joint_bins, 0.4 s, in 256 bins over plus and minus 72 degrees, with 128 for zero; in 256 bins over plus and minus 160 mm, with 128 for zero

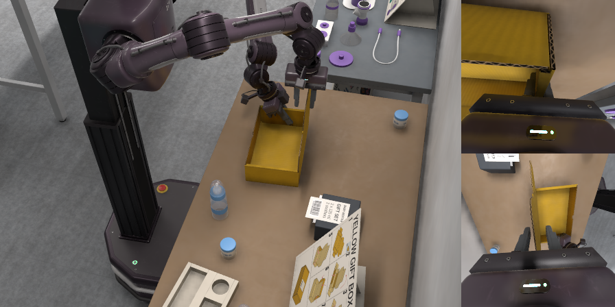R joints 123 8 -126 82 -65 37 70, 539 -54 286, -2 0 -100, -100 -1 2, 32. L joints 71 39 -111 107 -41 -51 142, 472 128 28, 52 1 -86, -1 100 1, 9. Torso joints 793. Base. Camera 662 -1289 1456, -18 64 -74, 98 21 -6

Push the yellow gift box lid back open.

121 128 127 128 132 121 130 23 128 128 128 128 128 128 128 0 128 128 128 128
